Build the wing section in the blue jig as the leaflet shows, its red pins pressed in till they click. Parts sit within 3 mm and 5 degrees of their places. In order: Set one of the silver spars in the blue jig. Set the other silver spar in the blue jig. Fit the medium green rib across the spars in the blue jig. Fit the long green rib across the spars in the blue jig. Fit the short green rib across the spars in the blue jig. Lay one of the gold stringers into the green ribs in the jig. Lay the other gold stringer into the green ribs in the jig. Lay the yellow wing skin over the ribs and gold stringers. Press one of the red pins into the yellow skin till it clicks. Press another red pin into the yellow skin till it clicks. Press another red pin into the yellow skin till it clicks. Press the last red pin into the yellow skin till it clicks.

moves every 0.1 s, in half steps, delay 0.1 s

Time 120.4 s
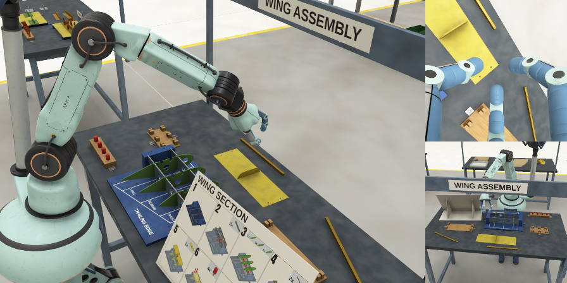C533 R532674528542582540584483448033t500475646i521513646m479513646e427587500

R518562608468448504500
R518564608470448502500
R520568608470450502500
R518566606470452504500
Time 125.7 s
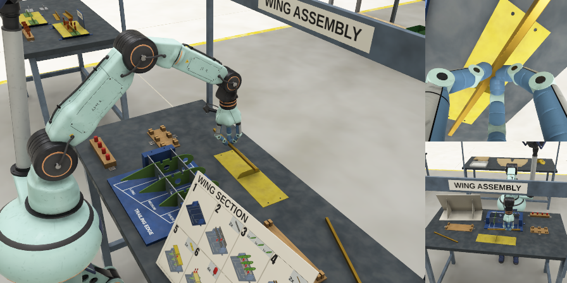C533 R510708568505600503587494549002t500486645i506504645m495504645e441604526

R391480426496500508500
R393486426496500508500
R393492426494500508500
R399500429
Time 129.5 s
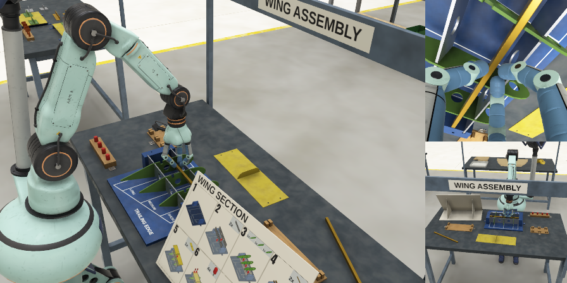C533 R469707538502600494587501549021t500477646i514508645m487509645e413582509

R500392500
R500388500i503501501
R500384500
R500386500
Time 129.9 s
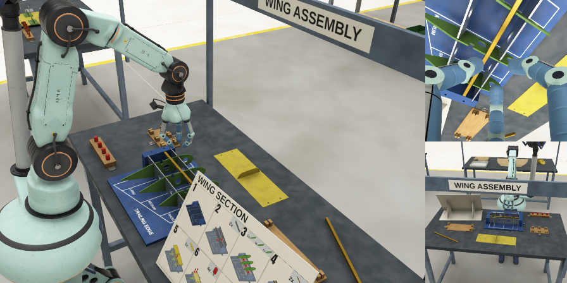C533 R469686538502600495587501549033t500475647i521512646m479513646e403579504

R500392500
R502398502
R502420502
R500448500
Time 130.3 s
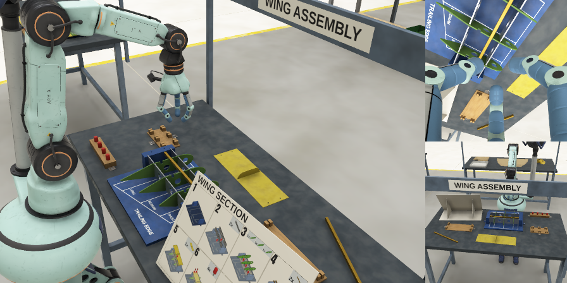C533 R469662538502600495587501549034t500475647i522512647m478513646e395577499

R500476500
hold
hold
R500500500
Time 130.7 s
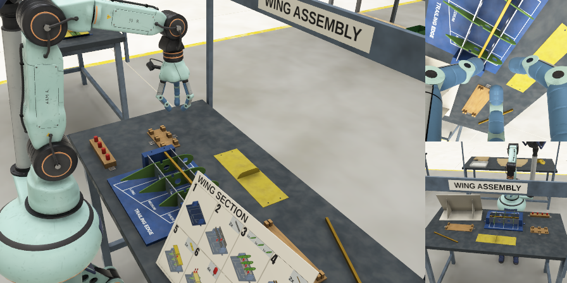C533 R469655538502600494587501549034t500475647i522512647m478513646e394577498

hold
hold
B500497500
B500492500
B500487500
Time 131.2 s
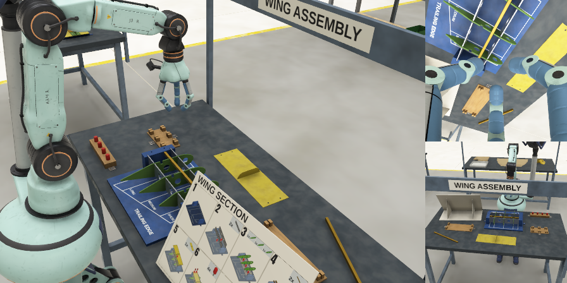C533 R470655537502600494587501549034t500475647i522512647m478513646e395577497

B500483500
B500480500
B500477500
B500474500
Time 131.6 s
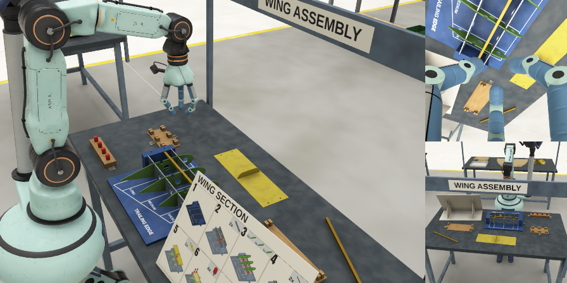C533 R474655530502600494587501549034t500475647i522512647m478513646e399577490

R502500498 B500471500
B500468500
B500466500
B500464500
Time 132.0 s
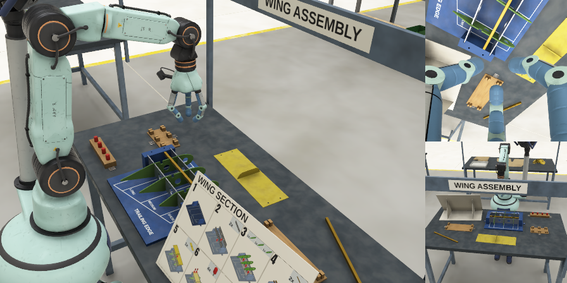C533 R481655518502600494587501549034t500475647i522512647m478513646e406577478

B500463500
B501463500
B501462500
B500463500
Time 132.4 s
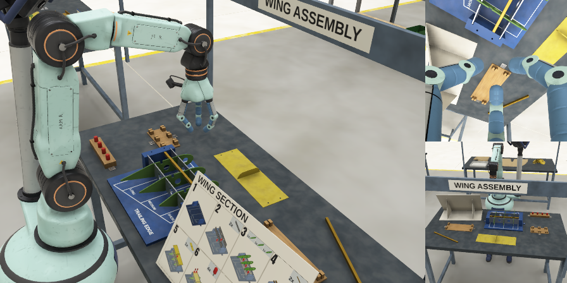C533 R489655504502600494587501549034t500475647i522512647m478513646e414577464

B500463500
B500464500
B500465500
B500468500
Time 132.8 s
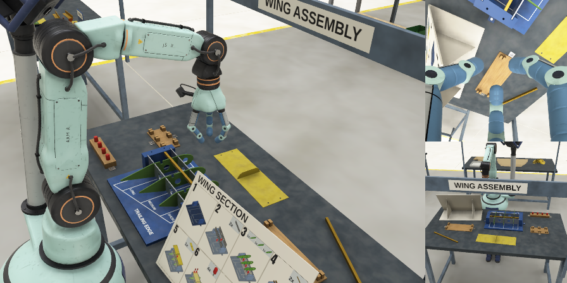C533 R496655491502600494587501549034t500475647i522512647m478513646e420577453

B500470500
B500473500
B500476500
B501479500
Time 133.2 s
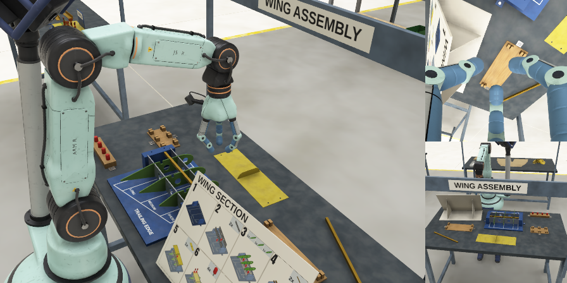C533 R503655480502600494587501549034t500475647i522512647m478513646e427577441

B501483500
B500487500
B500491500
B500495499
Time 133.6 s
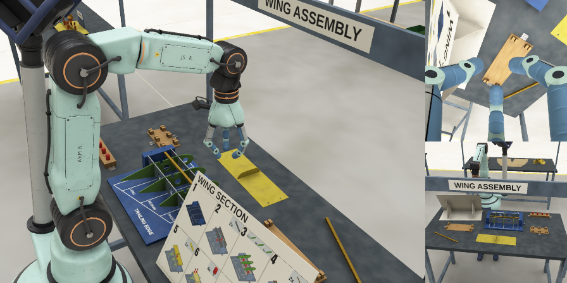C533 R506655474502600494587501549034t500475647i522512647m478513646e431577434

hold
hold
hold
hold
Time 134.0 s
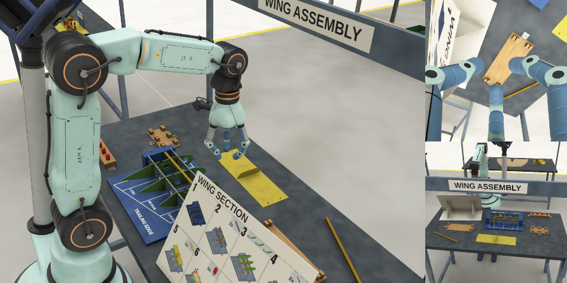C533 R507655474502600494587501549034t500475647i522512647m478513646e431577434

hold
R522510498
R546524497500502500500
R576538497502506498500
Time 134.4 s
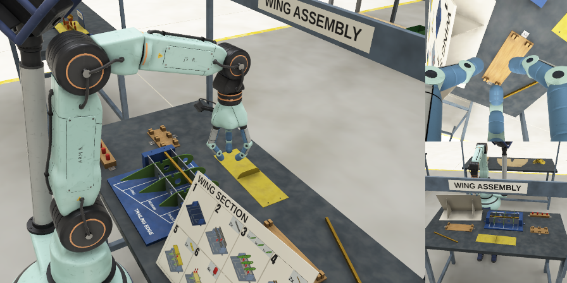C533 R511657473502600494588501548034t500475647i522512647m478513646e435578436

R600550497502510498500
R610556494502512496500
R612560494504514494500
R612562492504514494500
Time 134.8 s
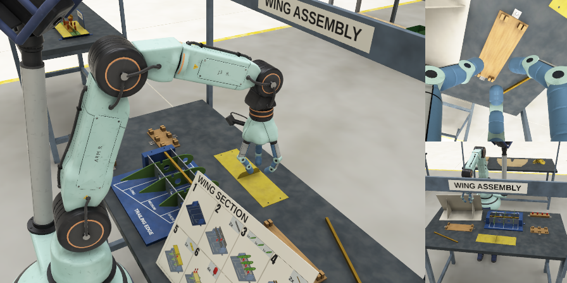C533 R531667472503600496591499542034t500475647i522512647m478513646e449582442

R612566492504516494500
R612568494504516494500
R610566494504516494500
R610570494504516494500
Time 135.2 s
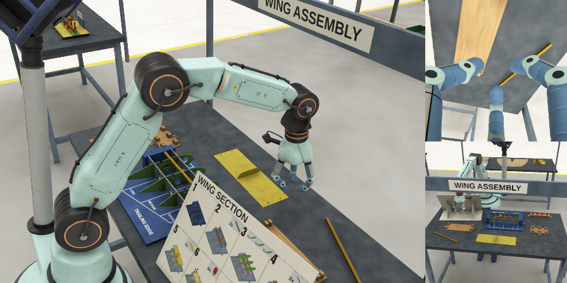C533 R558683471505600498596495529034t500475647i522512647m478513646e475596447

R608574494504514494500
R602578495504514494500
R598582495504516494500
R590588497504514494500
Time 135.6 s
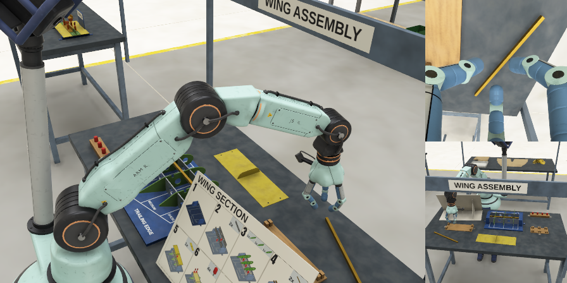C533 R581700469508600500598492518034t500475647i522512647m478513646e494616449

R576590497504512494500
R550576497502508496500
R526556500
R510528502
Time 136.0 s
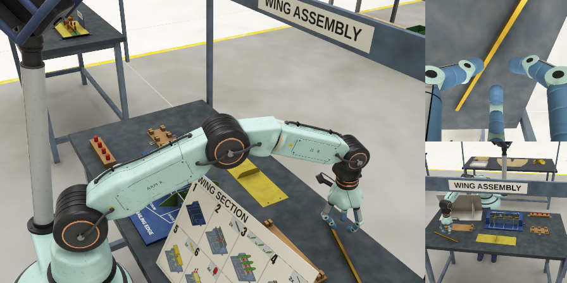C533 R592717468509600501599491512034t500475647i522512647m478513646e504633449

hold
hold
R500500500
R500504500t500505500i495497500m504498500
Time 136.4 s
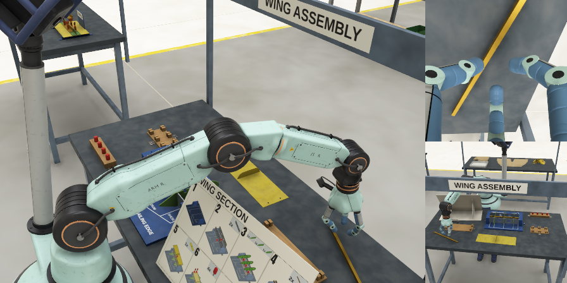C533 R593718469510599501599490512034t500475647i522512647m478513646e504633449

R500514500
R502528498t500505500i495497500m504498500
R502544498t500505500i495497500m504497500
R502550498t500505500i495497500m504497500
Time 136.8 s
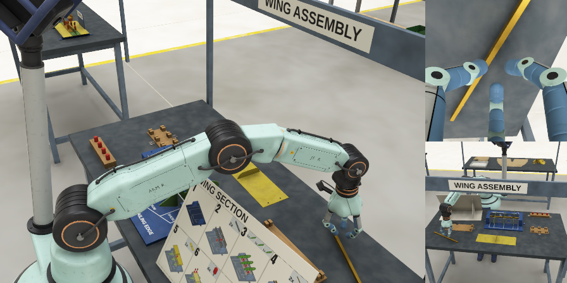C533 R593723468510599501599490512022t500482647i516509647m483510646e505636449

R498544498t500505500i495497500m504497500
R498532500500502498500t500505500i495497499m504498500
R500516500t500501500i495497499m504498500
R500506500t500499500i495496500m504498500
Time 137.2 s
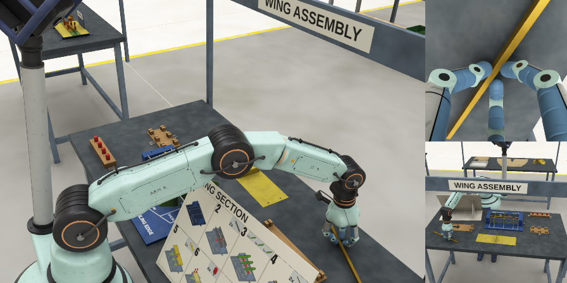C533 R593730468511599501599489511012t500486647i511507647m487508647e506638450

Rm499500500
Ri495496499
Rt500501500i497497498m502498499
Rt500509496i487491491m513492493
Rt500518490i477485482m523486485
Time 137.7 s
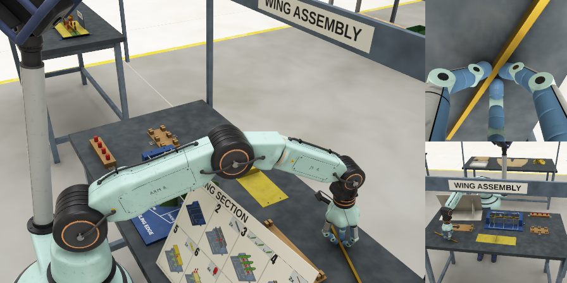C533 R593730468511599501599489511009t500486646i508506648m488507646e506638450

Rt500523486i473482476m526484479
Rt500523486i476483479m522486483
Ri477483480m523486482
R500498500t500522487
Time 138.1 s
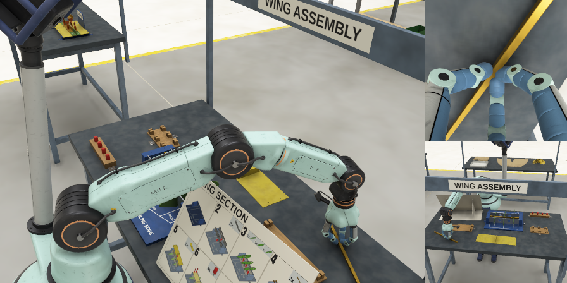C533 R593731468511599501599489511002t500487646i504505645m493505644e506638450

R498480502
R492460504
R464446517500498500500
R434446533500496502500i476483479
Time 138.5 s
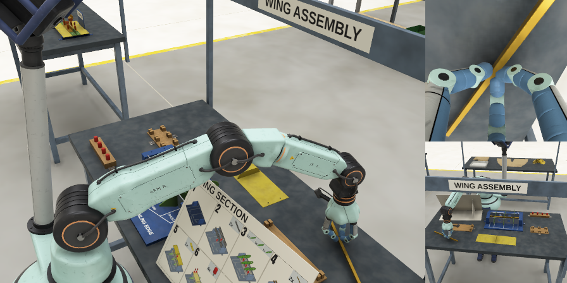C533 R591725469511599501599489511002t500487646i504505645m494505644e503631450

R411448545500494504500
R399458551500492504500
R393466554498492504500
R393470554498490504500
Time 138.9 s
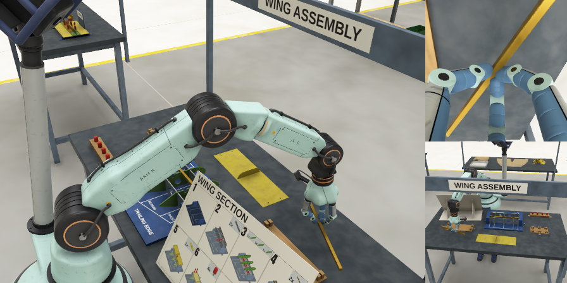C533 R574716478510600502598490516002t500487646i504505645m494505644e493616453

R393474556498488504500
R391476556500490506500
R391480556500490506500
R391480556498490506500
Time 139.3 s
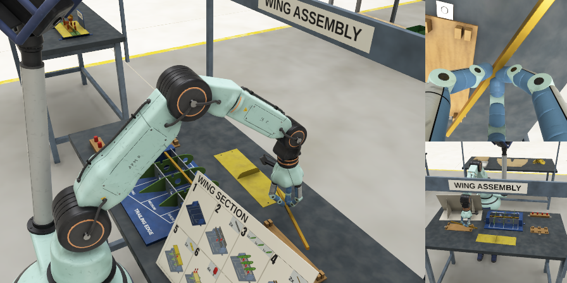C533 R548710491507600502597493524002t500487646i504505645m494505644e475600457

R391482556498490506500
R391484556500490506500
R389486556500488506500
R391486556498488504500
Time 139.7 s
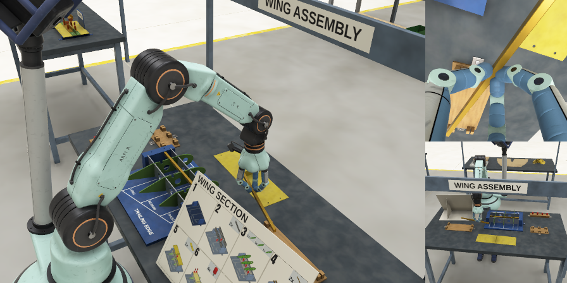C533 R527706502504600501595496530002t500487646i504505645m494505644e466594459

R393488556498490504500
R391490558500490506500
R391492556500490506500
R391494556498490506500
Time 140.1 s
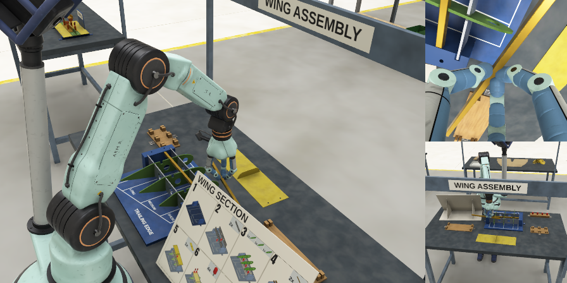C533 R499703516501600501592499539002t500487646i504505645m494505644e453589461

R393496558498490506500
R393498558500490506500
R395502555500490504500
R399508551500492504500
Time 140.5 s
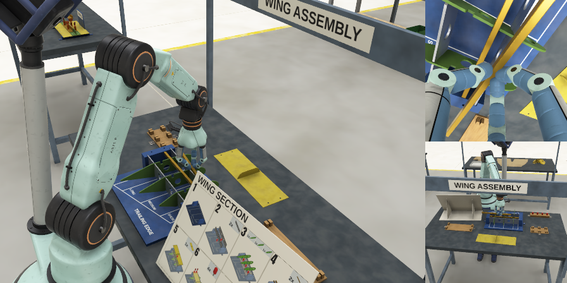C533 R479703526499600500589501545002t500487646i504505645m494505644e448588464

R423514541
R452518527
R478512512
R494504504
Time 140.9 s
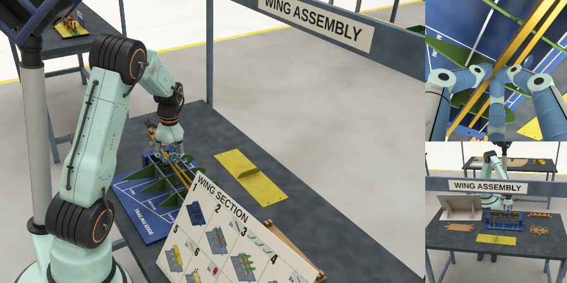C533 R462705535498600499588503548002t500487646i504505645m494505644e444589469

hold
hold
R500504500500496502500
R500508500502494502500
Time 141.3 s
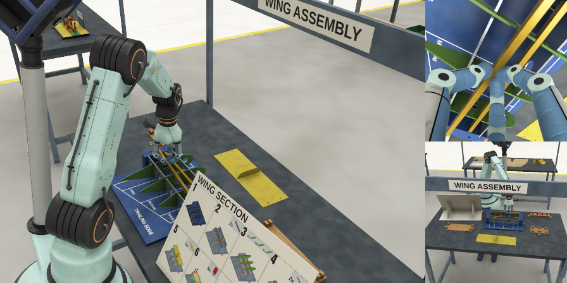C533 R461706535497600499588503548002t500487646i504505645m494505644e444589470

R500512500502494500500
R500514500
R500516500500498500500
R500518500
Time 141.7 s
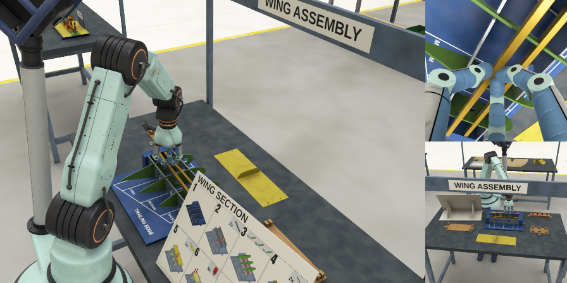C533 R461709535496600500586503552002t500487646i504505645m494505644e445590471

R502512498
R504506494
R504504492
R504504494498500500500
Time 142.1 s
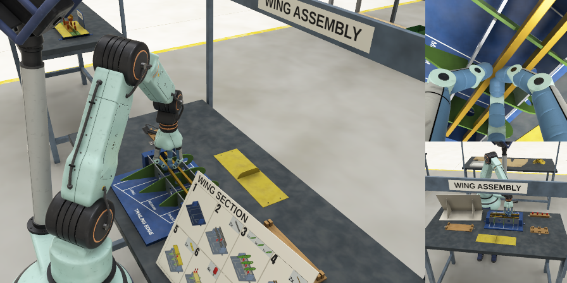C533 R461711535496600500585503552002t500487646i504505645m494505644e445591472

R502504496496500498500
R502506496496500496500
R502508496496500498500
R502508496494500498500
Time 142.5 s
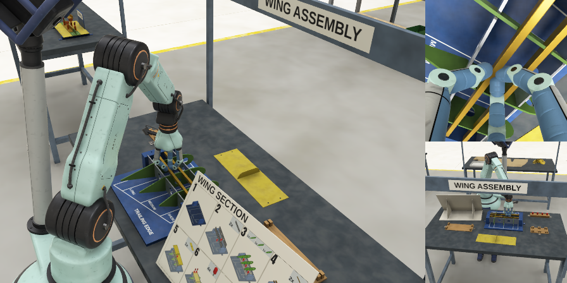C533 R461712535498600499586503552002t500487646i504505645m494505644e445591473

R502506496494500498500
R502506496496500498500
hold
R502502496498498498500
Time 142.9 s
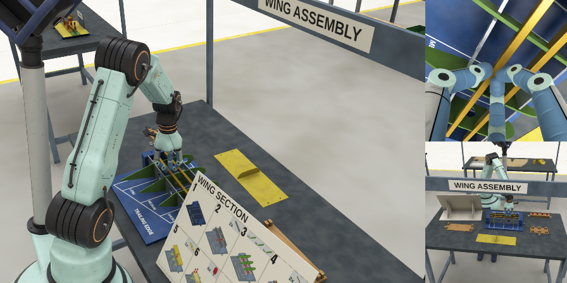C533 R461714535499600496586503551002t500487646i504505645m494505644e445593475

hold
hold
R502500496t500517491i481487485m517489487
Rt500506497i493495495m506496496
R502498496t500499500i501500500m499500500
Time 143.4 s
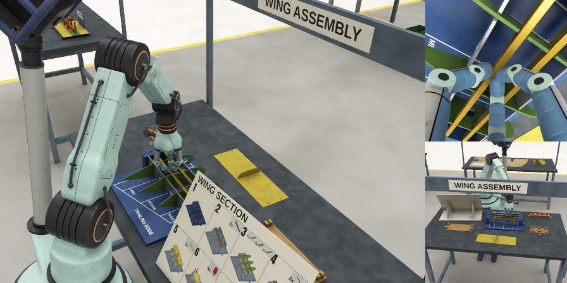C533 R461714535499600495585503552003t500486646i505505646m494505644e445593475

R502494496t500497500i502501500m497502500
R502478496500500500500t500496500i504502500m496502500
R504460498504504500500t500492500i511505500m492504501
R524452504514514502500t500494500i511505500m492503502
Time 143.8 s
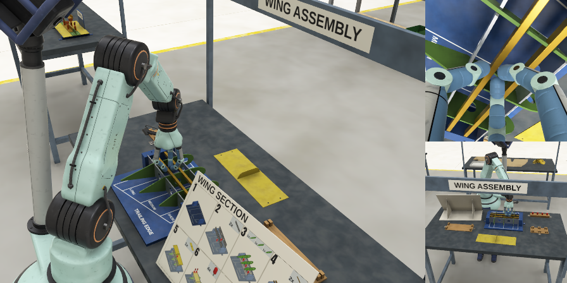C533 R462710534499600496586503552010t500482646i508507646m491507644e445592474

R546458509524528506500t500498500i508503501m493503502
R564474511532544512500
R572490513538554513500m497501501
R574502515538558511500
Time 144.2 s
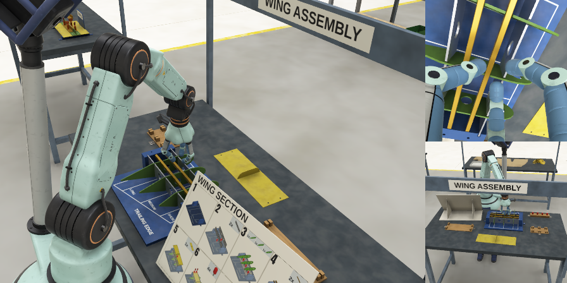C533 R472703537495599516596500528025t500479646i518511647m483510646e446588465

R576508515536558507500
R576512515534558504500
R574514515530558500500
R572518517524556496500
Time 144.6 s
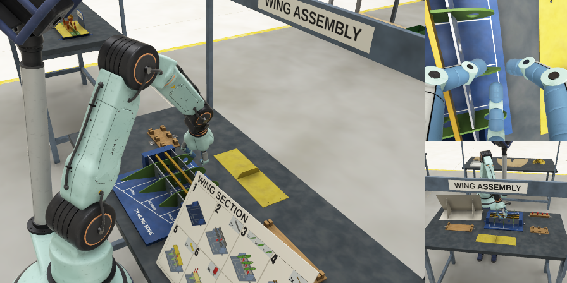C533 R489704541503590543599504485026t500479646i518511647m482510647e451588461

R572520519520554494500
R578524521518558490500
R582526523516562488500
R572524521510556488500
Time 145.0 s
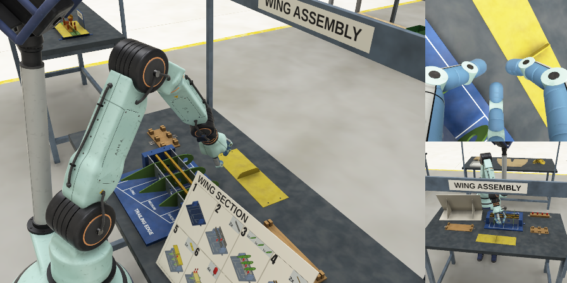C533 R509709545531582548581504441026t500479646i518511647m482510647e457593467

R560518519504546490500
R558518519502544490500
R562522521502544490500
R556522521502534494500
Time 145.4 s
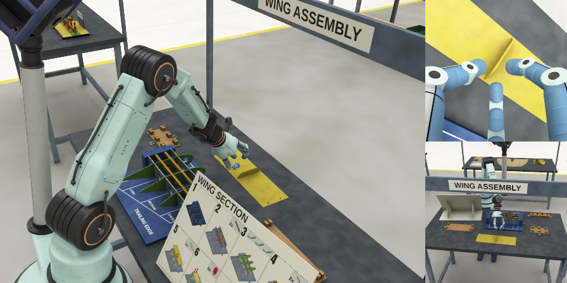C533 R522713548550578538559502419026t500479646i518511647m482510647e460598474

R544518517502520496500
R524508508502508496500
R508502504
hold
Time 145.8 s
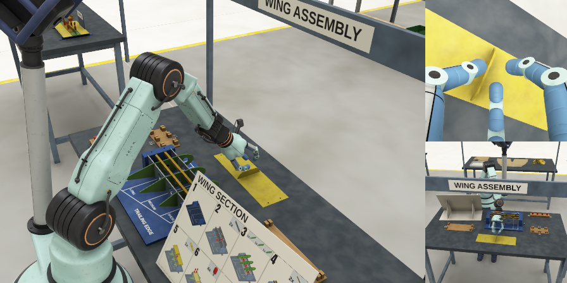C533 R530716551556576532548501412026t500479646i518511647m482510647e463605480

R498500502500500500500
hold
R500500500
R500502500t500504500i496497500m504497500
R502512500
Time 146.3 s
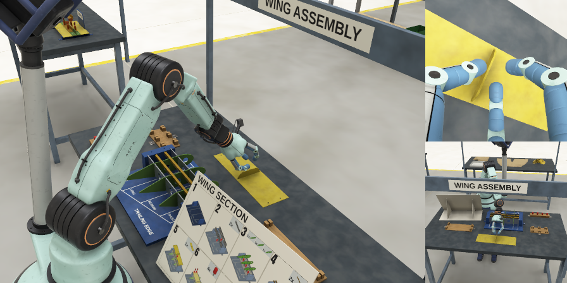C533 R530716551556576532548501412025t500479646i518511647m482510647e463605480

R504524500t500504500i495497500m505497500
R504538500t500504501i495497500m505498500
R502546500t500504501i495497500m505498500
R500542502t500505500i495497500m505497500
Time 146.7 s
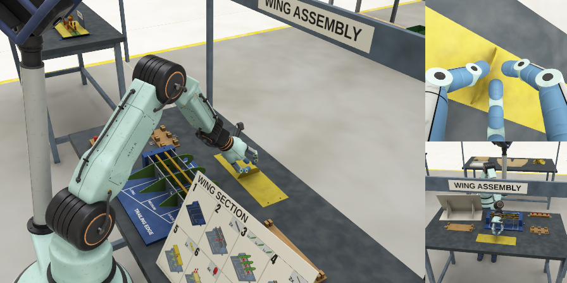C533 R531721551556576531548501412015t500484647i513508647m487507647e465608482

R500532502t500506500i495497500m505497500
R500518502t500506500i495497500m505497500
Rt500502499i498499499m501499499
Rt500507496i491494494m508494495
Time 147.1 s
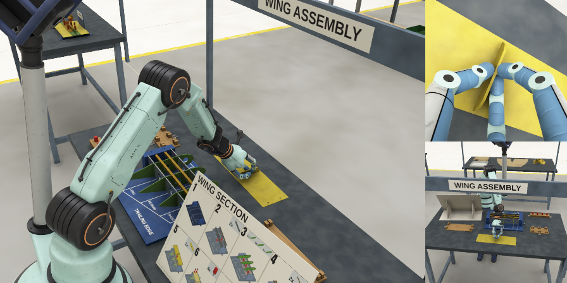C533 R531728551556576531548501412004t500489648i508505648m492505647e467612485

Rt500513492i484489488m515490489
Rt500517489i480487484m520487484
Rm519488485
Rt500517490i481487486m519488486
Ri480488486m519488486
hold
Ri480488485
R500496500
R500480498
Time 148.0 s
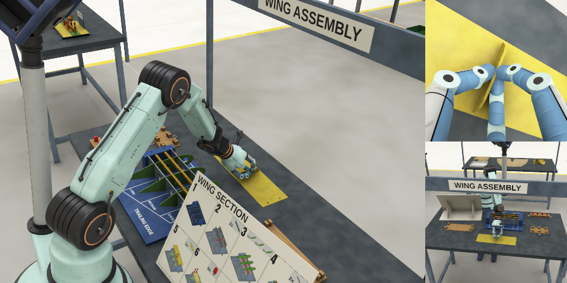C533 R531728551556576531548501412000t500490646i505504646m494504646e467612485

R496458498
R476428490
R452408483
R424416471500498500500
